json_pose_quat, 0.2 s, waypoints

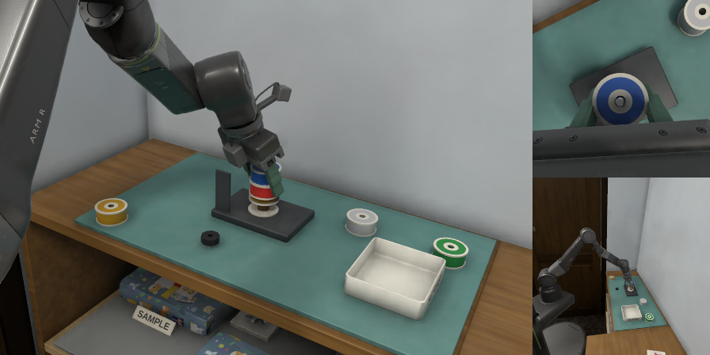R 484 -522 861, 11 -41 -91, -97 -26 0, 52. Base. Camera -321 -124 1311, 80 -40 -44, -42 -91 5
{"arm": {"position": [0.484, -0.522, 0.861], "rotation": [0.130, 0.775, -0.594, 0.172], "gripper": 0.052}, "base": [0.000, 0.000, 0.000]}

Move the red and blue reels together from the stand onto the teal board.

{"arm": {"position": [0.484, -0.522, 0.871], "rotation": [0.130, 0.776, -0.593, 0.171], "gripper": 0.049}}
